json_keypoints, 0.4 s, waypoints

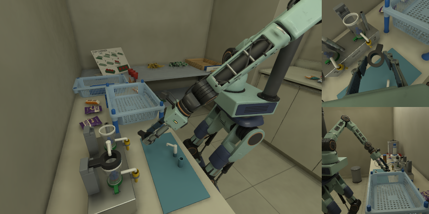R 476 189 114, 63 -21 -75, -32 -95 0, 57. Base. Camera 515 655 509, -15 -86 -49, -99 16 3
{"arm": {"points": [400.2, 214.6, 203.7, 487.8, 225.5, 113.8, 463.6, 152.7, 114.2]}, "base": [0.0, 0.0, 0.000]}

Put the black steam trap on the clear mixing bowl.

{"arm": {"points": [437.0, 166.6, 271.3, 510.0, 213.4, 181.7, 521.7, 146.5, 181.9]}, "base": [-0.1, 0.1, 0.000]}
